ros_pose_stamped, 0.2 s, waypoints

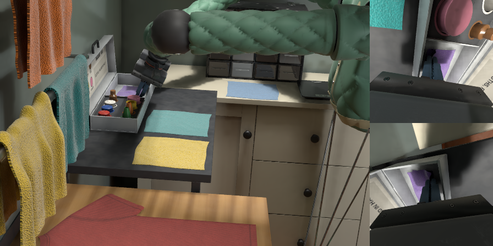R 791 -382 26, 40 1 -92, -92 -2 -40, 2. L 787 -242 25, 40 0 -92, 92 2 40, 2. Base. Camera 476 1702 708, 7 -93 -37, -100 -9 4
right_pose: {position: {x: 0.7908, y: -0.3825, z: 0.0256}, orientation: {x: -0.699, y: 0.686, z: -0.142, w: 0.145}}
right_gripper: {position: 0.0023}
left_pose: {position: {x: 0.7874, y: -0.2422, z: 0.0245}, orientation: {x: 0.686, y: 0.699, z: 0.143, w: 0.143}}
left_gripper: {position: 0.0021}
base: {forward: 0.0000, left: 0.0000, turn_left: 0.000}

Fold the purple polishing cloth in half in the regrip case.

right_pose: {position: {x: 0.7903, y: -0.3835, z: 0.0243}, orientation: {x: -0.699, y: 0.687, z: -0.141, w: 0.142}}
right_gripper: {position: 0.0031}
left_pose: {position: {x: 0.7873, y: -0.2414, z: 0.0230}, orientation: {x: 0.687, y: 0.699, z: 0.143, w: 0.139}}
left_gripper: {position: 0.0030}
